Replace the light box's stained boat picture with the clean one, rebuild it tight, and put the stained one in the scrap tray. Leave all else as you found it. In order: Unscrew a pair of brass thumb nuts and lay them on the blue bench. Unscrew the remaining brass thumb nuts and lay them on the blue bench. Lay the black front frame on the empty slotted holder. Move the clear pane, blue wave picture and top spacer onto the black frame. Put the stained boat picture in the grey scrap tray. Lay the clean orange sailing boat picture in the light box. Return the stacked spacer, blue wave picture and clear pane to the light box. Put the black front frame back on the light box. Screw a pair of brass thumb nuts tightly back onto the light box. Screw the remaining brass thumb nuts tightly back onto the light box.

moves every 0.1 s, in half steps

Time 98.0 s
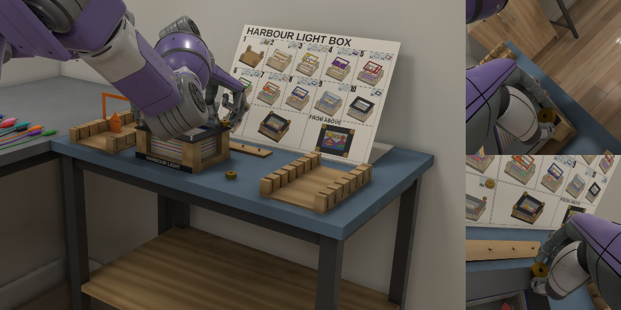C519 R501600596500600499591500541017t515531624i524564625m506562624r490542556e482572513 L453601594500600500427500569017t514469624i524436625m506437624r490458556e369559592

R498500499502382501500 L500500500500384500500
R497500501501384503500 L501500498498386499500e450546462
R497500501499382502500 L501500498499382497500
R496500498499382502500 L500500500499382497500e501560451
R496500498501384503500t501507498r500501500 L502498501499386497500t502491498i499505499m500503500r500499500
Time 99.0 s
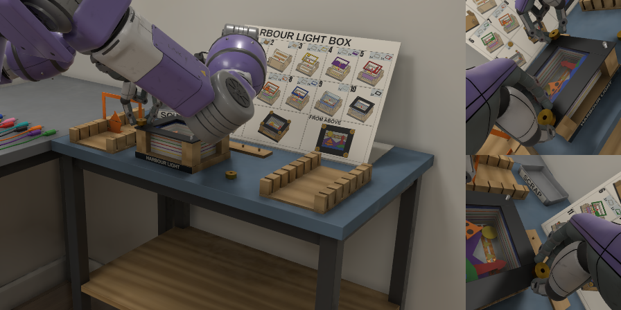C519 R500600596500600500496500600021t515530624i524566625m506566625r490542556e498568500 L454601594500600500408500461021t513472624i524436625m506436624r490458556e359572582

R500502500500618500500t501500500i500501500m500499500 L499502502499614502500t500499500i500499500m500499500
R500502500500620500500t500499500m500499500 L501502503499616502500t500500499i500499500
R502500501500618500500e449506554 L501500503498616499500
R502500501501618498500t500502500i500495500r500498510 L500500500498618499500t502500500i500504500m501503501r500502510
R502498501499622497500t500503501e436480582 L500500500500620500500t501502501
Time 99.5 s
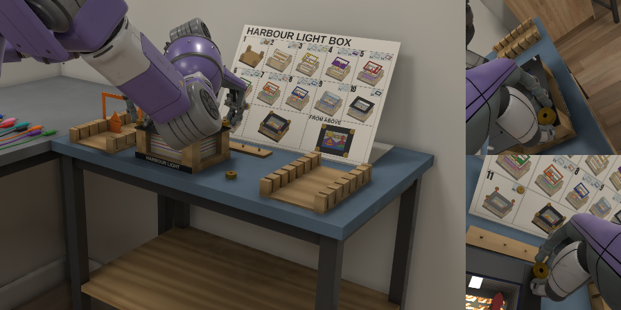C519 R501600596499600500584501553022t515529624i524566625m506566625r490541558e484573510 L453601595500600501420500560022t514472623i524434625m506435625r490459557e366560591

R498500499499602497500t500498500i500495500 L501498498500600500500t501501501i500499500m500499501
R498498499499560497500t500501500i499499500m500499500 L500498500500556500500t501496499i500500499m500500499r500499502
R499498497499498497500t502507498i499499499m500497499r500501498 L500500500499494502500t501491498i499502499m500502498r500499498
R501500498498434499500t502511498i499498499m500496499r500500497 L498500499499432502500t501488497i499507499m500506498r500500497
R501500498500396500500t501508498e567520425 L498500499500394500500i499506499r500500497
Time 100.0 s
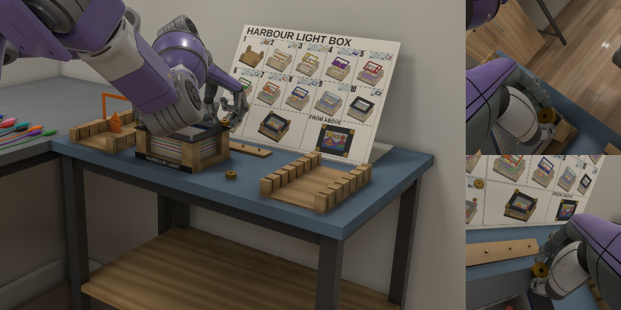C519 R500600596500600500596500529019t516531624i523565625m506564624r490541564e480571516 L453601595500600500438500578018t514469623i524436625m507437624r490459564e373559592

R501498498500382500500t500507498i500496499r500500497 L498498499500380500500t502491498r500500497
R500500500500382500500t499508497i500495498m500498499r500500497 L501498498500384500500t503491498r500500497e430528474
R500500500502382501500 L501500498499384497500r500500497
R498498499501384503500t500509498i499493499m500496499r500500497 L501498498499386497500r500499497
R498498499501382503500i499493499 L501498498499382497500
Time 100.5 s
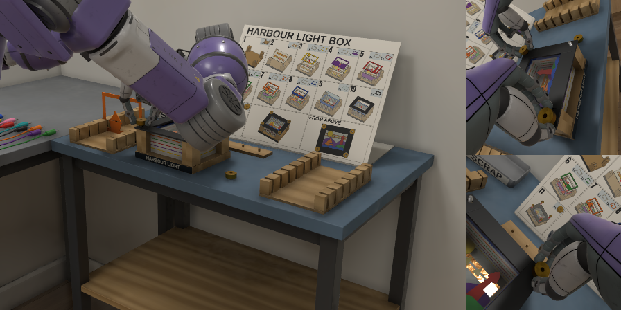C519 R501600596501600499520501598017t515532623i524565625m506564624r490540560e497569500 L453601594499600500401499484017t514469624i524437625m506438625r490459559e357566586

R500498500501396503500t501505499i499495499m500497499 L503498499501394498500t502494498i500503499m500502499r500500499
R498498499501432503500t501501499i500499499m500499499r500500501 L501498498502430496500t501498500i500501500m500501500r500501501
R496500500501484503500r500500502e494500506 L501498498501484498500t500501500i500499500m500499500
R496500500500548500500t500500499i500500499m500500499e476532490 L501498498502548501500i500498500m500498500
R496500498500594500500t501500500i500501500m500501500 L501500498502594501500t501501500i500497500m500497500
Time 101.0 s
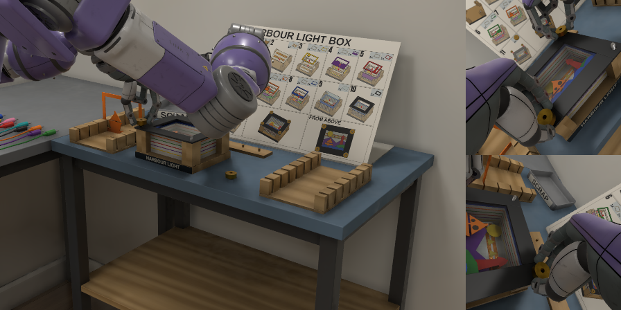C519 R501600596501600500485500599020t514531623i524565625m506565624r490540560e499566501 L454601594499600500413500451020t513472624i524436625m506437625r490460559e359571582

R498500499500612500500t501499500i500502500m500501500 L497500501500610500500t501502500i500497500m500497500e480454537
R502500501500616500500t500499500 L499498502498614499500t500501500i500499500m500499500
R502500501500620500500 L501500503498618499500
R502498501501622498500t500499501i500501500m500499500r500500505 L501500503501618498500t501498500i500501500m500502500r500500507
R500500500501622498500t500502501m500497501 L502500501500618500500t501495500i500504500m500504500
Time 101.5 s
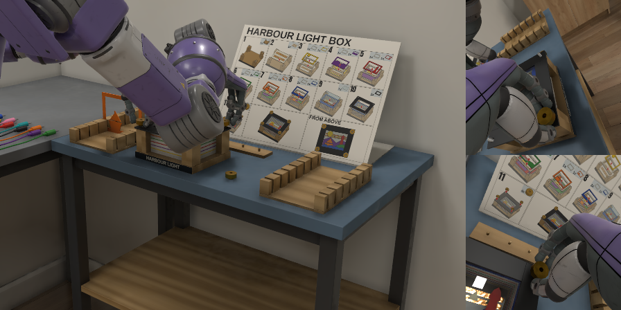C519 R501600596499600500578501563022t515530624i524567625m506566624r490540562e485574508 L453601594500600501414499550023t514472624i524434625m506435625r490460560e364560591

R499498502501616498500 L502498501500614500500
R497498501499582497500m500496500r500500502 L503498499498580499500t501500500i500499500m499500500
R498498499499536497500t501503499i500499500m500500499e490480527 L501498498500534500500t500496499i499501499m500501499
R500500500499470497500t502507498i499497500m500499499r500500498e537500477 L498500499502470501500t500492498i499503499m500502499r500500497
R503500499500414500500m500498499r500500497 L500500500502412501500t501493498
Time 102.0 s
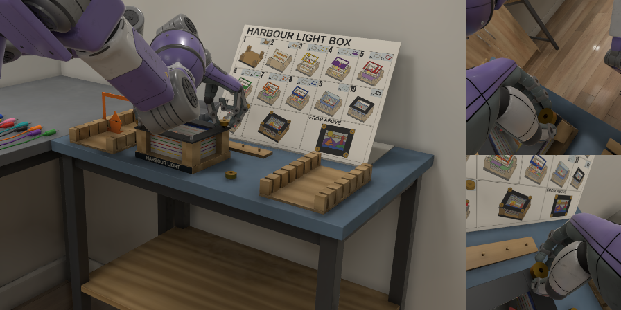C519 R500600596500600500598500519020t514530624i524567625m506564625r490540566e478570518 L454600595500600500447500585019t515470624i523436625m506437625r490460565e375557593

R501500498500386500500t502508498i499497499m500498499 L498500499500386500500t501495499i500502500r500500497
R501498498500382500500t500509497i500497499m500497499r500500497 L498500499499382497500t502494498i500503499m500503499r500500497
R500498500500382500500i500496499r500500497 L501500498499382497500t503493498r500500497e439540465
R500498500501382503500t499509498i500495499m500496499 L501498498499382497500t503491498i499504499m500504499e467552455
R499498502501382503500t499508498r500500497 L501498498499382497500m500504498r500500497
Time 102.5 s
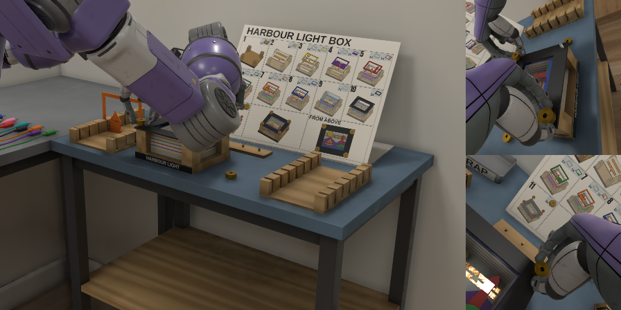C519 R501600596501600499533501594017t515533623i524567625m506564625r490540561e495570501 L453601595499600500400499496017t514469624i524436625m506437625r490460560e357566586

R497498501501384503500 L503498499499384497500i499504499
R497498501502410501500t500504499i500498500m500498499r500500499 L503498499501410498500t501495499i500502499m500502499r500500499
R498498499504450502500t501501500i499500500m500499500r500500502 L503498499501448498500t500499500i501500500m500500501r500500502
R496498500501512503500t501500500i500501500m500501500r500500502 L501498498501510498500t500500499i500499500m500499500
R496500500499570502500t501499500i500502500m500501500 L501500498502568501500t501501499i500498500m500498500
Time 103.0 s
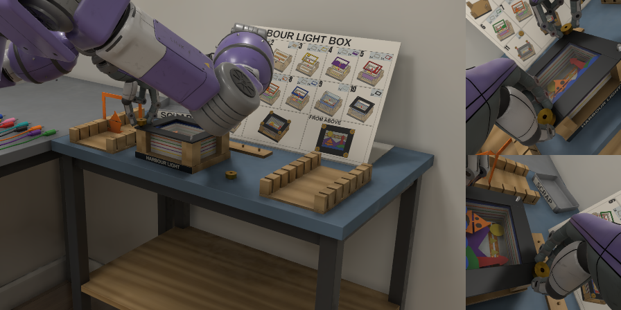C519 R501600596500600500476500597019t514532624i523567625m506564625r490540560e501564501 L453601594500600499418500442019t513471624i524436625m506437625r490460560e361574579

R496500500500604500500i500503500m500502500e467542489 L500500500502604501500t501501500i500497500m500497500
R498500499501616498500t501498499i500503500m500502499 L499500502500616500500t500503500i500496500m500496500
R502500501501620498500t501500499i500499500m500499499 L501498503499616497500t500501500i500499500m500499500
R502500501501622498500i500497500 L501498503499616497500i500501500m500499500r500500501e546470529
R502498501501620498500t500502501m501496500r500500505 L502500501500616500500t501496501i500503501m500504501r500500505
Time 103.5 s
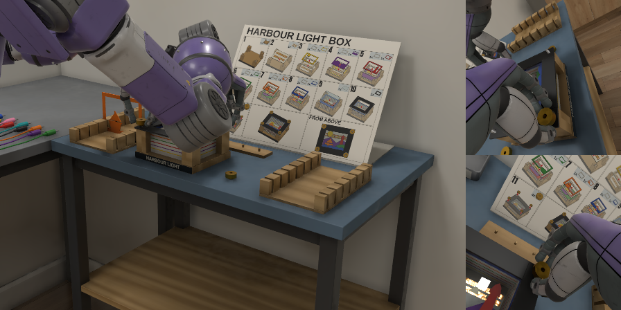C519 R500601596499600499569501572022t515530623i524568625m506566624r490540561e489573506 L453601594500600500408500538024t514473624i524434625m506434625r490460561e361562589

R502498501501622498500t500501501i500496500m501497501 L502500501500618500500r500500505
R500496500501606498500t500502501i500498500m500502501 L502498501500604500500i500504500m500505500
R499496497500566496500t500501500i500499500m500501500 L501498498500566500500t501498499i500501499m500501499
R501498498500512496500t501506498i500498499m500498498r500500498 L499500497500510500500t501494498i499503499m500502498r500500499
R503500499501448498500t501507497i499497499m500496498r500500497e539514460 L498500499500444500500t501489496i499504498m500502498r500500497
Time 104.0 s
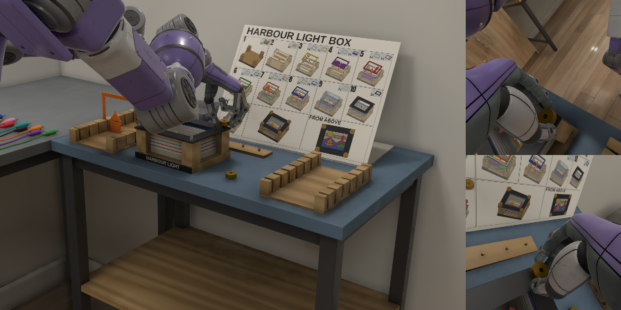C519 R500600596500600500599500513020t515531624i524566625m506565625r490540565e476570519 L454601594501600500452500588019t515471624i524436625m506437625r490460566e377557592

R501500498500402500500 L498500499500398500500i499504499m500503499
R501498498500384500500t500502499i500499500m500500501r499500500 L498498499500382500500t502490497i500505499m500505499r500500497
R501498498500394500500t499497500i500501500m500503501r500500502 L501498498498394499500t502494499i500503500m500503499r500500499
R501496498502432501500t499495501i501501500m500503501r500500503 L501498498499432497500t501499500i500501500m500501500r500500501
R500498500502484501500t499495501i500501500m500503501 L501498498499484497500t500501500i500499500m500499500
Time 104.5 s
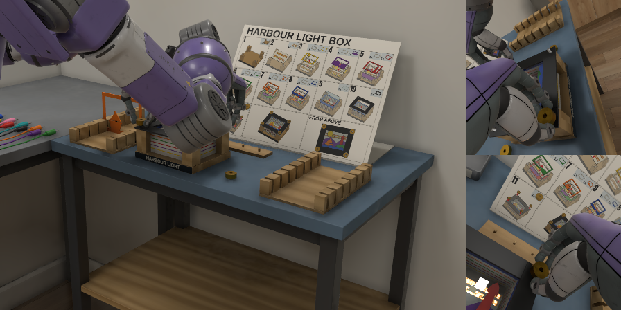C519 R501600596501600499557500582022t515529624i524567625m506566625r490540565e491572504 L453601595500600500403500523018t513470624i524437625m507438625r490460562e359563589

R499500502502548501500 L500500500500548500500t501501500i500498500m500498500
R499502502500594500500t500503500i500497500m500497500e449500554 L500500500502594501500t502498500i500501500m500501500r500500503
R500500500500616500500t500505500i500495500m500494500 L502500501500614500500t502493499i499504499m499503499r500500501
R500498500501614498500t500505500 L502500501500612500500t502489498i499506499m499506499r500499498
R498498499501576498500t500501500i500499500m500500499 L500498500500576500500t500488497m500506498r500500497
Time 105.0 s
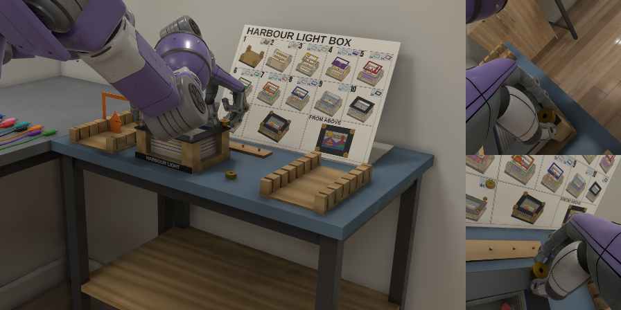C519 R500600596499600500597500523019t514530625i524565626m506563626r490540566e478571517 L453601595500600500444500583018t516470624i523436625m506437625r490459564e374558592

R498498499499536497500t501505498i499498499m500499498r500500499 L501498498500534500500r500500497
Rt502509497i499496498m500496497r500500497 L501500498502510501500i499505499r500500497
R501498498500504500500t501506498i499496499m500497499 Lt498493498i500503499m500504499
Rt501504499m500498500r500500497 Lr500500497
Rt501505499r500500497 Lr500499497
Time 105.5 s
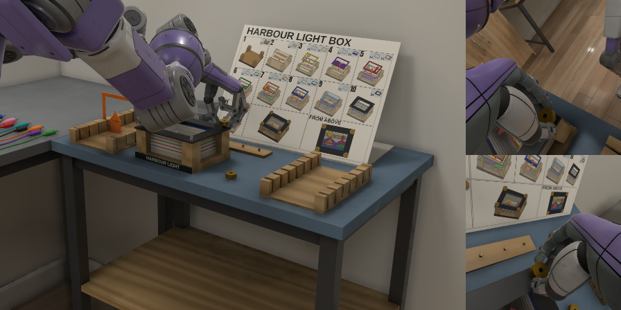C519 R500600596500600500600500506018t515531624i524565625m506562624r490540563e475569520 L454600594500600500457500590018t515470624i524437625m507437626r490459560e379556593

hold
R500498500t501507498i499495498m500497499r500500497 L500498500
R500498500500492500500i499494498r500501497 L500498500500492500500m500504498r500499499
R500498500500466500500t501508498 L500498500500466500500
R500496500500440500500r500501498 L500498500500440500500
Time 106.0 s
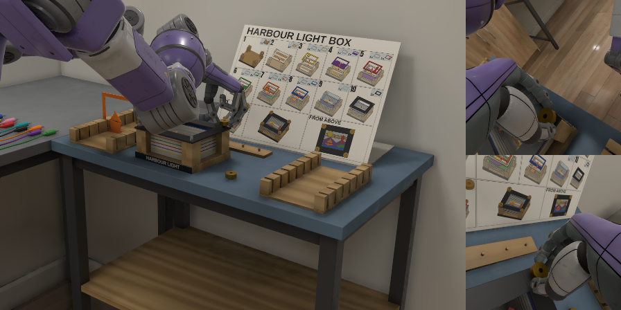C519 R501600596500600500599500517017t515531624i524565625m506561624r490541558e477571518 L454600594500600500448500585018t514470624i524437625m507437625r490457557e376557592

R498496499500426500500r500501498e549516447 L500498500499428497500
R500498500500424500500t500508498 L500498500499424497500
R500498500502424501500t500509498i499493499m500497499r500501499 L500496500498424499500
R498496499502424501500r500501499 L500496500498424499500t501490497r500500499
R498498499500426500500 L500498500500424500500t501489497i499504499m499505498
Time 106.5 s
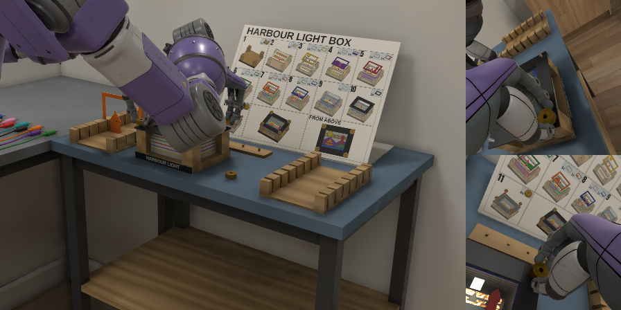C519 R501600596501600500566499575017t514532624i524565626m506562625r490543556e489573505 L453600594500600500406500534017t513470624i524437625m507437625r490457557e361562590

R498500499499424502500i499493498 L500496500500424500500
R500500500499424502500m500496499e544476473 L501496498498424499500t502489497
R500500500499426502500t502508498 L501498498498424499500
R500500500499424502500t503509498 L501502498500424500500
R498500499501424503500t503510497 L500502500500424500500
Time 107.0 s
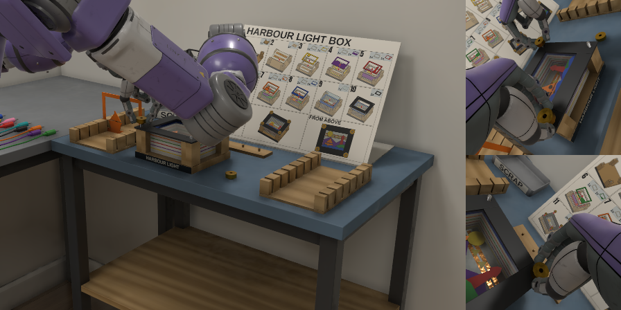C519 R501600596501600499502501600017t514531624i524564626m506562625r490543556e499567500 L453600594500600500406500465017t513469624i524437625m506438625r490457556e357568584

R498500499501426503500 L500500500500426500500
R498500499500424500500 L501500498500424500500
R498498499500422500500 L501502498499422502500
R498498499502430501500 L500502500499430502500
R497496501502458501500 L500502500499458502500
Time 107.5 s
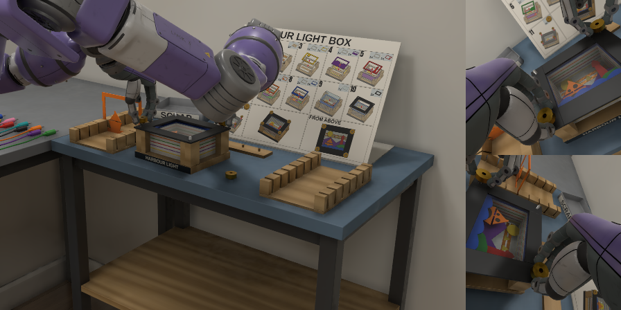C519 R501600596500600500439500579017t514531624i524564625m506562625r490543556e501558508 L454599595501600500449501414017t514469624i524437625m506438625r490457556e369577576

R498496499500484500500 L499500497
Lt502491498
L498500499t501493498i499503499m501503499
L500500500499500502500
hold
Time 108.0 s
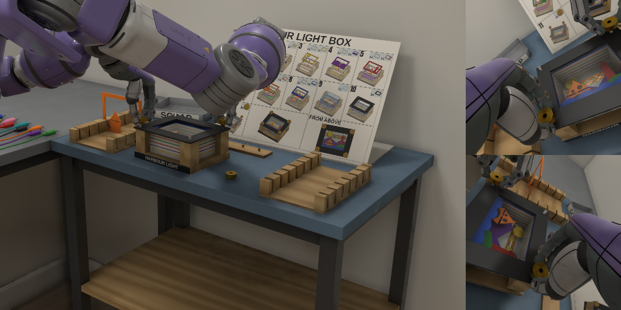C519 R500599596500600500434500575017t515531624i524564625m507562625r490543556e501557509 L453599594500600500454500411017t514469624i524437625m506437625r490457556e371577576

L500500500
hold
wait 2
R500502500
hold
hold
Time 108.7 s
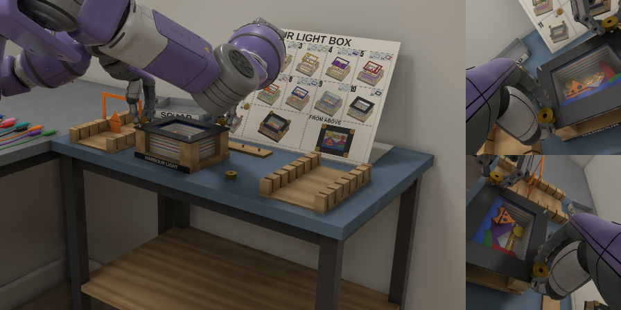C519 R500599596500600500434500575017t515531624i524564626m507562625r490543556e501557509 L453599594500600500454500411017t514469624i524437625m507437625r490457556e371577576

R500500500
R500496500 L500496500
R500488500 L500490500e502492508
R500482500 L500482500
R505482498500504500500 L503476499
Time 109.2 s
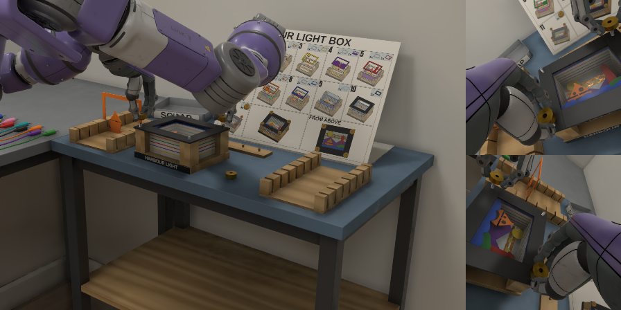C519 R500597596500600500434500575017t515531624i524564626m507562625r490543556e501556509 L453597594500600500454500411017t514469624i524437625m507437625r490457556e371576577

R528496490500518500500 L522464493500508500500
R553516481500534500500 L545454488500520500500
R579540471500548500500 L577462478500534500500
R591554469500554500500 L602478470500546500500
R589556468500554500500 L612490469500550500500
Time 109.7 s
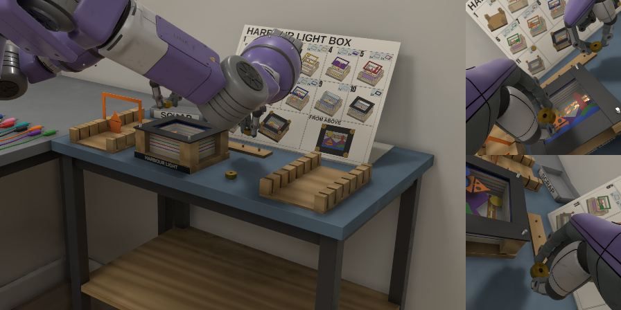C519 R518605590500600500466500594017t515531624i524564626m507562625r490543556e504560500 L471589589500600499432499427017t514469624i524437625m507437625r490457556e384572579

R584552470500552500500t502509498m499496498 L616496469501552498500t502491498i499504499m500505498
R562538476500538500500 L617504467501552498500t502490498i499505499e574468496
R539524487501524498500 L613516467501550498500t502489497e572468493
R516510495 L601540472501544498500
R504504497 L585566477501538498500
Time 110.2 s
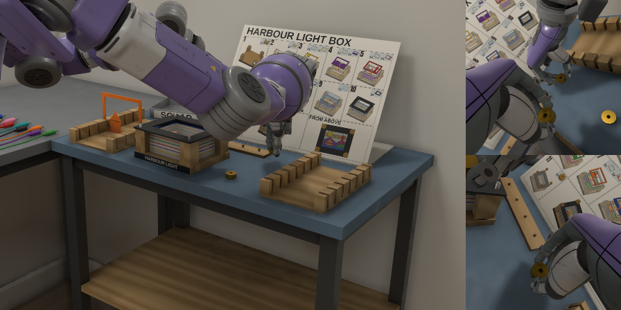C519 R529612585500600500490500600017t515531624i524564625m506561624r490543556e505563494 L500594581499600500407499463017t515469624i524436626m507437625r490457556e403565577

R500498500500500500500 L559586482499526497500
L535592489499516497500
L519578494501508498500
L510550498501504498500
L503526499
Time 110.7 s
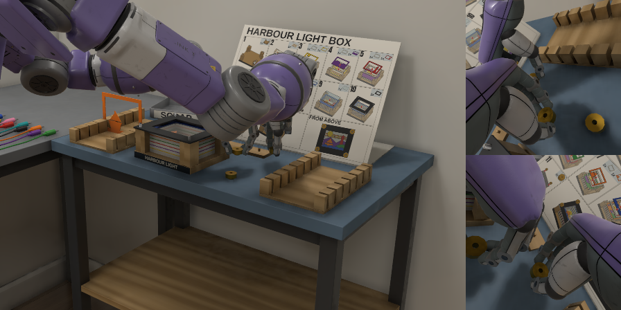C519 R530612585500600500490500600017t515531624i524564625m506561624r490543556e505563494 L507612579500600500404500473017t515469624i524436626m507437625r490457556e409567570

Lt500494499i499504499m500504499
hold
Rt500510497 L500500500
R500502500 L500502500t501492498
R500510500 L500510500
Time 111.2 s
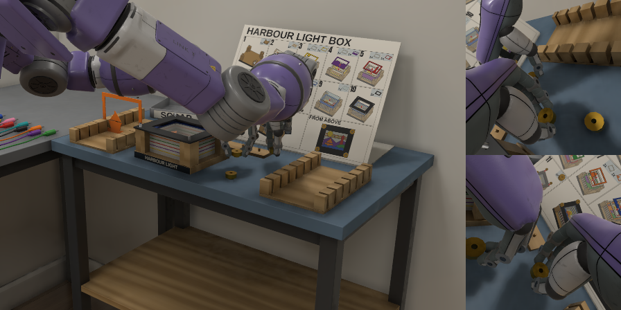C519 R530612585500600500490500600016t514531624i524564625m506561624r490543556e505563494 L507612579500600500404500473017t514469625i524437626m507437625r490457556e409567570

R500520500 L500518500
R500528500 L500528500
R500530500 L500532500
R500526500 L500526500
R500516500t501507498i499495498m500498499 L500514500t501494498i499503499m500503499
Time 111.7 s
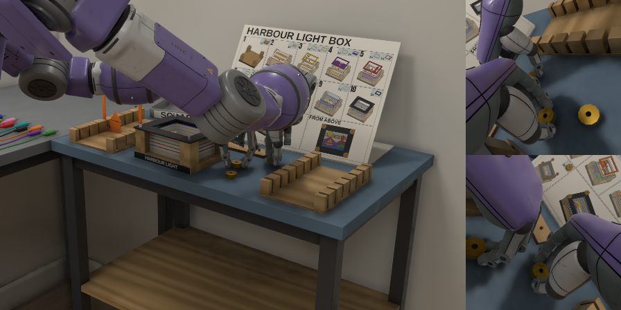C519 R530619585500600500490500600016t514531624i524564625m506561624r490543556e503565495 L507619579500600500404500473017t514469624i524437626m507437625r490457556e409569568

Rt500502500i500498500m500499500 Lt500498500i500501500m500501500
R500502500t500499500i500501500m500501500 Lt500501500i500499500m500499500
Rt500499500i500502500m500501500 L500500500t500501500
Rt500498500i500502500m500502500 Lt500502500i500498500m500498500
Rt500498500i500503500m500503500 Lt500502500i500497500m500497500
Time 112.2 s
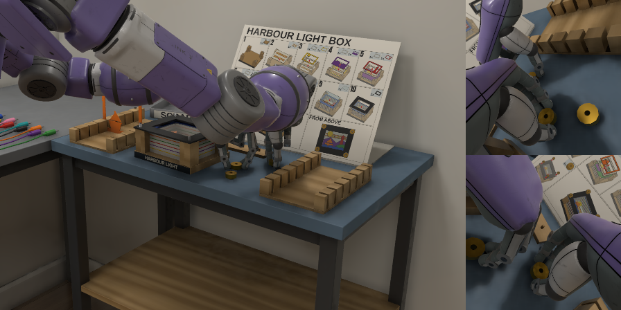C519 R529619585500600500490500600020t514529624i524566625m506563625r490543556e503565495 L507620579500600500404500473022t514472625i524435626m507435626r490457556e409569568

Rt500494500i500506500m500506500r500499502 Lt500505500i500494500m500494500r500501502
Rt501493500i500506500m500506500r500499505 Lt501505500r500501505
Rt501493500i500505500r500497506 Li500497500r500501505
Rt501495500m501502501r500498506 Lr500501506
Rt501498500r500499505 Lr500501505
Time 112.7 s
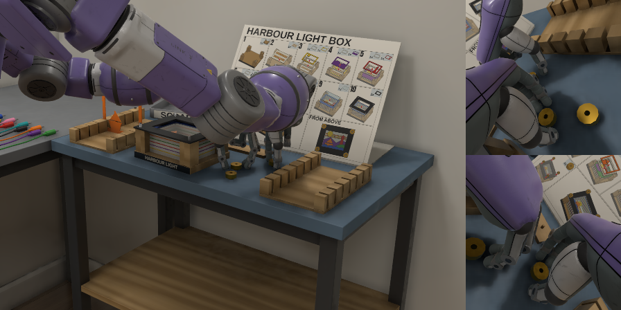C519 R529620585500600500490500600035t515521624i524572625m506570625r490540563e503565495 L507620579500600500404500473032t515477625i524429626m507430626r490459562e409569568

Rt500501500r500500504 Lr500501504
R500500500i500499500m500501500 L500498500r500501503
R500492500t500504500m500499500 L500486500
R500482500t500508499i499496500m500497499r500500498 L500470500r500500501
R500464500t500501500i500499500m500501500r500500501 L500446500
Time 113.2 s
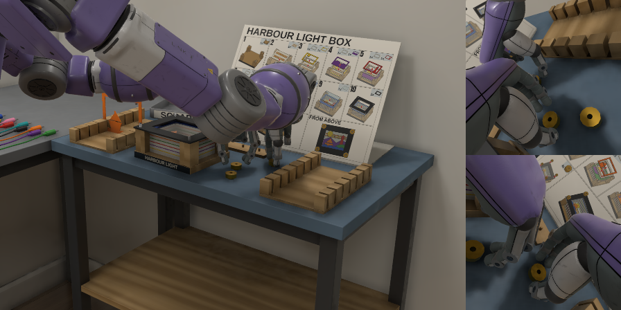C519 R529617585500600500490500600028t515527624i523570625m506568625r490540565e504565495 L507615579500600500404500473032t515477625i524429626m507430626r490460566e409568569

R500454500t500498500r500500501 L500426500
R500460500m500502500 L500418500e505472525
R500474500 L500422500
L500436500
R499496502 L500456500
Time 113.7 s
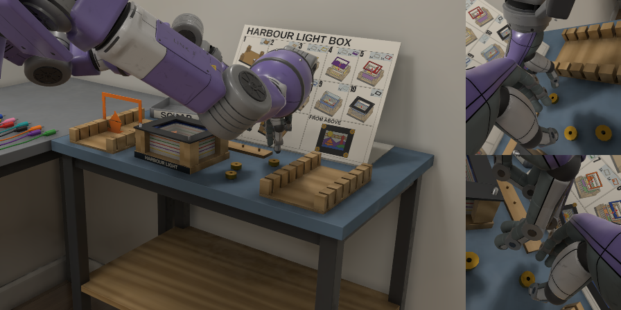C519 R530610585500600500490500600032t515523624i524571625m506570625r490540566e506563494 L507596579500600500404500473032t515477625i524429626m507430626r490460566e410563574

L500480500
hold
L500500500
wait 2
Lt500504501i499495501m499504498
Lt500514502i497483502m498517486
Lt500526500i495473500m499523469
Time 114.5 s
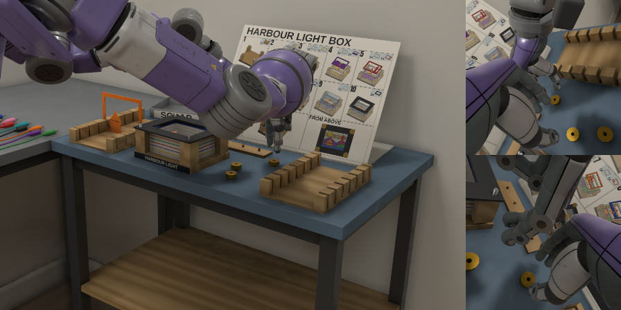C519 R529610585500600500490500600032t515523624i524571625m506570625r490540566e506563494 L507595579500600500404500473037t515481626i523423627m506436622r490460566e410562574

Lt500530498i493472497m500521456
Lt500523497i494481496m501511467
hold
Lm501501494
Lm500499496
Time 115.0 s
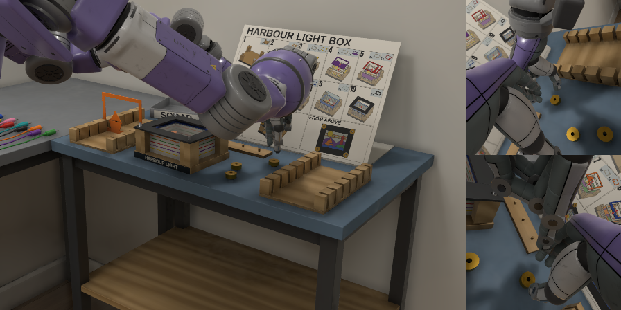C519 R529610585500600500490500600032t515523624i524571625m506570625r490540566e506563494 L507595579500600500404500473071t515512623i516394624m506458578r490460566e410562574

Lm500499497
Rt500496501i499505501m500496498
Rt500487502i497516502m499484487
Rt500475501i497527501m499474468
Rt500472499i495525499m499480462
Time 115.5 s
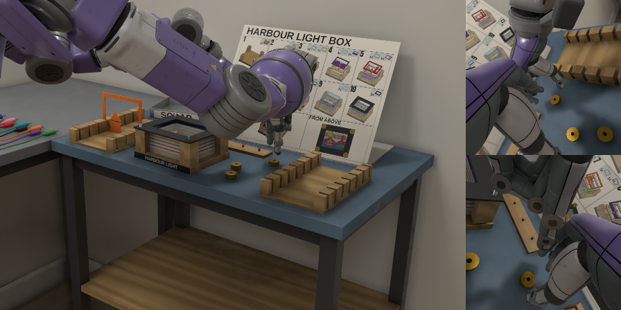C519 R529610585500600500490500600044t515511626i522587628m505553611r490540566e506563494 L507595579500600500404500473072t515512623i516394624m506457575r490460566e410562574

Ri495515497m501491469
Rt500487497i495509497m501498480
hold
Rm500499494
Rm500500498
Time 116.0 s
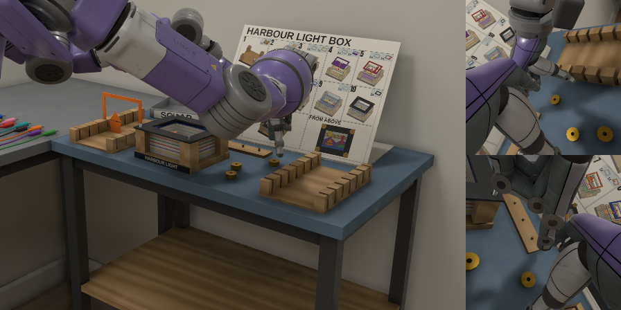C519 R529610585500600500490500600071t515488623i516605624m506543575r490540566e506563494 L507595579500600500404500473072t515512623i516394624m506457575r490460566e410562574

hold
hold
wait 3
R490488497501506503500t500508502i499498501 L486496509498496499500t500492502i499503501
R480474496502514505500t500514502i499492502 L469492520496490498500t500486502i499508502
R461452493502526508500t500516501i500489501 L439488538494478494500t500484501i499511501
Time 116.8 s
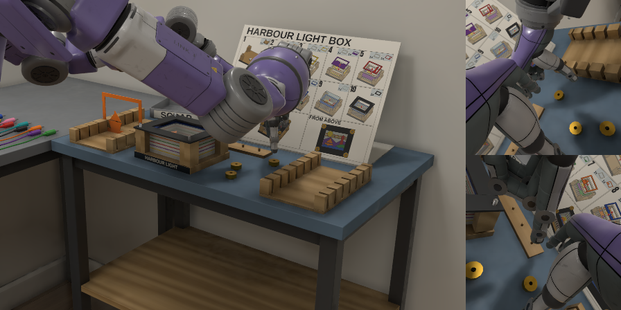C519 R526606585498600501497499600059t515498625i515600625m506544574r490540566e506563492 L503594581502600498405501468059t515503625i515400625m506457575r490460566e407563576

R442436490504536514500t500512500i500487501 L414484552490468493500t500488500i500512501
R423436487506546519500t500510500i500489500 L397486563487462491500t500490500i500511500
R414448486507554522500t500511500i500489500e489524469 L390490566485460490500t500489500i500512500
R413478485507556522500t500507500i500489500 L389502568487460491500t500493500i500511500
R419506486505552521500t500504500i500490500 L392512567487460491500t500495500i500510500e395520506
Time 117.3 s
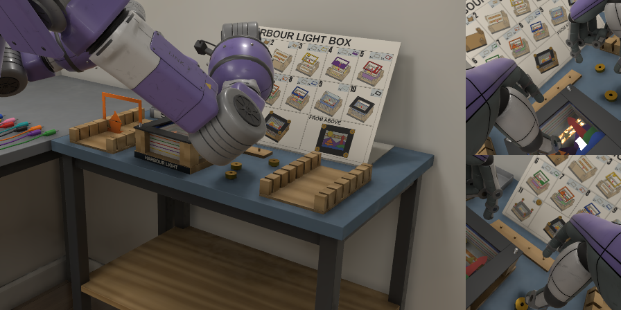C519 R505594582484598511541497591034t515513625i515582626m506544574r490540566e503569483 L476592598513599489422504437035t515487625i515418626m506457575r490460566e383571581

R438516490505540516500t500503500i500495500 L394522564487462491500t500497500i500505500
R458512494503526511500i500497500 L404526558489466492500i500504500
R479508498 L427522543491474495500t500497500
R494504499499504502500i500496500 L455514528495482497500i500505500m500500499r500500499
Rt501506499i501492499m500500498r500500498 L480506512t500499500i500501500r499500500
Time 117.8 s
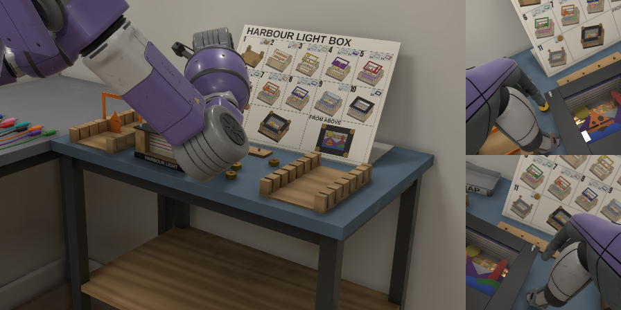C519 R498596581480597516556498583029t515516625i515576626m506544574r490540566e497576482 L457596610522596486440502420028t515483625i515424626m506457574r490460566e362574579

Rt500501500i500498500m500500499r500500499 Lr499500500
Ri500502500m500500501r500500501 L500500500m500500501r500500501
Rm500500501r500500501 Li500499500r501500500
Rt500498500i500504500 Lt500502500i500497500
R497508501t500497500i500504500 L502506501
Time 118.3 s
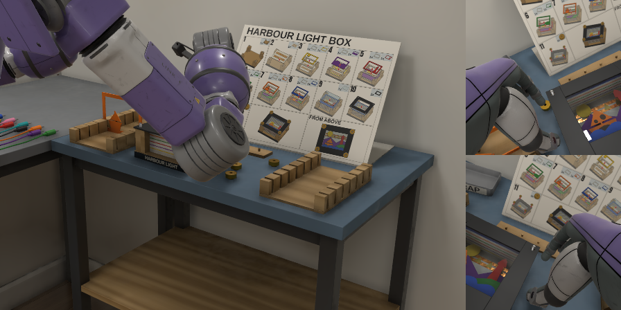C519 R497596581480597516556498583029t515516625i515577625m506544574r490540566e497576482 L457597610522597486440502420030t515484625i515422626m506457575r490460566e362574579

R494516499500502500500 L500514500500502500500t500502500
R492524498500504500500 L500524500500504500500
R492526498500504500500 L499528502500504500500
R494528499 L500528500
R498524499 L501524498
